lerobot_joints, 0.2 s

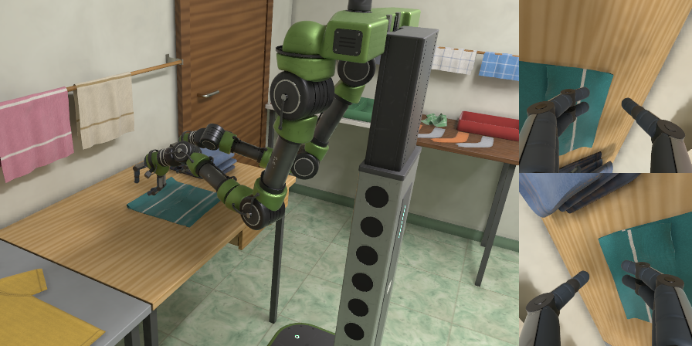R joints -17 15 91 -37 -42 -136, 706 -94 906, 53 0 -85, -83 20 -52, 45, tips 0 -32 146, 12 30 147, -12 31 147. L joints -15 11 97 -33 -43 -140, 683 118 905, 53 0 -85, 83 20 52, 45, tips 0 32 146, 12 -31 147, -12 -31 147. Torso joints 612. Base. Camera -333 1246 1631, 41 -82 -41, -88 -47 5
{"right_j1.pos": -17.4, "right_j2.pos": 14.8, "right_j3.pos": 91.0, "right_j4.pos": -36.7, "right_j5.pos": -42.2, "right_j6.pos": -136.4, "right_grip.pos": 36, "right_thumb_x.pos": 0.0, "right_thumb_y.pos": -31.9, "right_thumb_z.pos": 145.8, "right_index_x.pos": 11.5, "right_index_y.pos": 30.4, "right_index_z.pos": 146.8, "right_middle_x.pos": -11.5, "right_middle_y.pos": 30.7, "right_middle_z.pos": 146.7, "left_j1.pos": -15.3, "left_j2.pos": 10.6, "left_j3.pos": 96.6, "left_j4.pos": -33.5, "left_j5.pos": -42.7, "left_j6.pos": -140.1, "left_grip.pos": 36, "left_thumb_x.pos": 0.0, "left_thumb_y.pos": 31.8, "left_thumb_z.pos": 145.8, "left_index_x.pos": 11.5, "left_index_y.pos": -30.6, "left_index_z.pos": 146.9, "left_middle_x.pos": -11.5, "left_middle_y.pos": -30.6, "left_middle_z.pos": 146.6, "t1.pos": 611.6, "forward.pos": 0.0, "left.pos": 0.0, "turn_left.pos": 0.0}

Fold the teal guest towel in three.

{"right_j1.pos": -17.4, "right_j2.pos": 14.8, "right_j3.pos": 91.0, "right_j4.pos": -36.6, "right_j5.pos": -42.2, "right_j6.pos": -136.4, "right_grip.pos": 36, "right_thumb_x.pos": 0.0, "right_thumb_y.pos": -32.0, "right_thumb_z.pos": 145.8, "right_index_x.pos": 11.5, "right_index_y.pos": 30.1, "right_index_z.pos": 146.8, "right_middle_x.pos": -11.5, "right_middle_y.pos": 30.8, "right_middle_z.pos": 146.6, "left_j1.pos": -15.3, "left_j2.pos": 10.6, "left_j3.pos": 96.7, "left_j4.pos": -33.5, "left_j5.pos": -42.7, "left_j6.pos": -140.1, "left_grip.pos": 36, "left_thumb_x.pos": 0.0, "left_thumb_y.pos": 32.0, "left_thumb_z.pos": 145.8, "left_index_x.pos": 11.5, "left_index_y.pos": -30.8, "left_index_z.pos": 146.9, "left_middle_x.pos": -11.5, "left_middle_y.pos": -30.7, "left_middle_z.pos": 146.6, "t1.pos": 611.5, "forward.pos": 0.7, "left.pos": 0.1, "turn_left.pos": 0.0}
